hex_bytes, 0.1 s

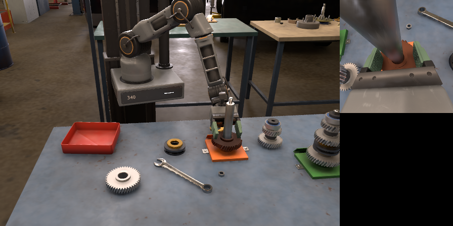R 205 559 898, 8 44 -89, -100 -1 -9, 74. Base. Camera 636, 0 47 88, 100 0 0

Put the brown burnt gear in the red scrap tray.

8008008008008008009EB800800800
